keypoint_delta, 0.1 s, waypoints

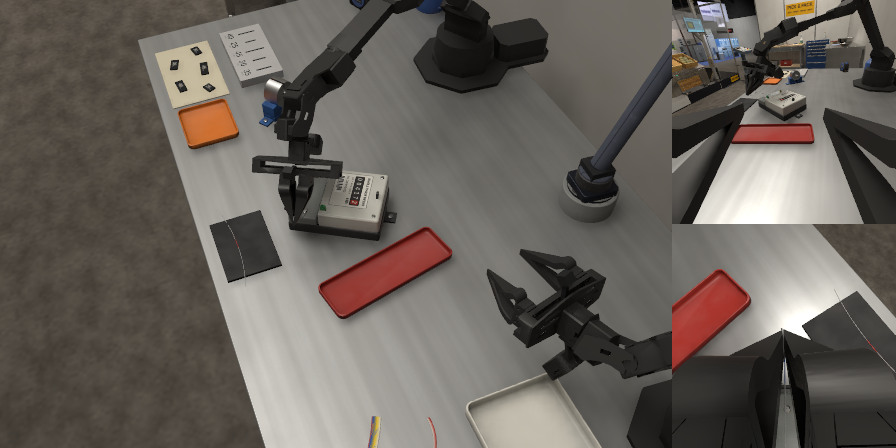R -116 905 783, -9 80 -60, -99 1 16, 0. L 205 798 587, -61 9 79, 79 14 59, 66. Camera 992, -4 76 65, 100 5 0

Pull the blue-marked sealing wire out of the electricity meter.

R498495491506500501497500502 L500500500
